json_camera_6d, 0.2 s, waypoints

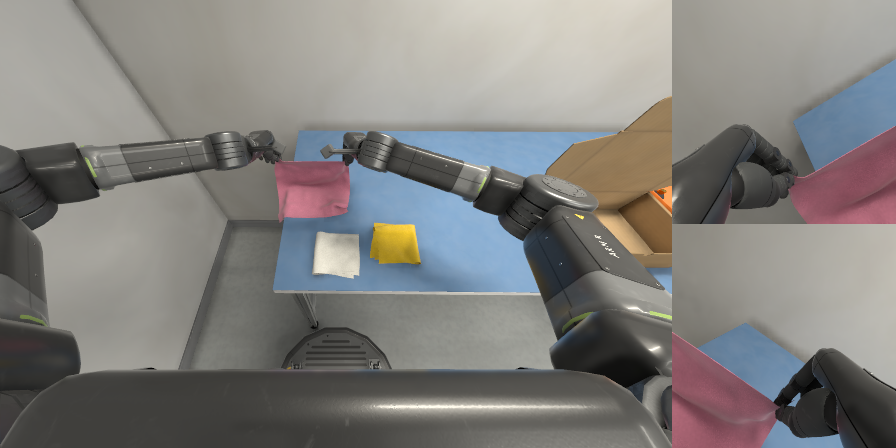R 29 -190 680, -17 30 94, -10 -95 29, 0, tips 10 43 124, 17 50 125, 6 45 63, -10 43 56, -22 42 51. L -181 -195 675, 14 29 95, 0 96 -29, 0, tips 17 -51 122, 23 -57 127, 5 -41 122, -13 -47 122, -28 -49 110. Base. Head 0 54. Camera 1375, 0 -55 -83
{"right": {"position": [0.029, -0.190, 0.680], "rotation": [-0.981, 0.043, -0.190, -0.098, -0.953, 0.286], "gripper": 0.000, "thumb": [0.010, 0.043, 0.124], "index": [0.017, 0.050, 0.125], "middle": [0.006, 0.045, 0.063], "ring": [-0.010, 0.043, 0.056], "little": [-0.022, 0.042, 0.051]}, "left": {"position": [-0.181, -0.195, 0.675], "rotation": [0.989, -0.038, -0.140, -0.004, 0.957, -0.289], "gripper": 0.000, "thumb": [0.017, -0.051, 0.122], "index": [0.023, -0.057, 0.127], "middle": [0.005, -0.041, 0.122], "ring": [-0.013, -0.047, 0.122], "little": [-0.028, -0.049, 0.110]}, "base": [0.000, 0.000, 0.000], "head": [0.000, 0.948]}

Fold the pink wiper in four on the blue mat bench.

{"right": {"position": [0.029, -0.172, 0.672], "rotation": [-0.980, 0.053, -0.194, -0.096, -0.971, 0.220], "gripper": 0.000, "thumb": [0.021, 0.083, 0.099], "index": [0.026, 0.010, 0.098], "middle": [0.006, 0.045, 0.063], "ring": [-0.010, 0.043, 0.056], "little": [-0.021, 0.041, 0.051]}, "left": {"position": [-0.182, -0.174, 0.665], "rotation": [0.989, -0.028, -0.142, -0.004, 0.977, -0.215], "gripper": 0.000, "thumb": [0.021, -0.085, 0.099], "index": [0.018, -0.026, 0.113], "middle": [0.006, -0.036, 0.118], "ring": [-0.013, -0.047, 0.122], "little": [-0.028, -0.049, 0.110]}, "base": [0.000, 0.000, 0.000], "head": [0.000, 0.946]}
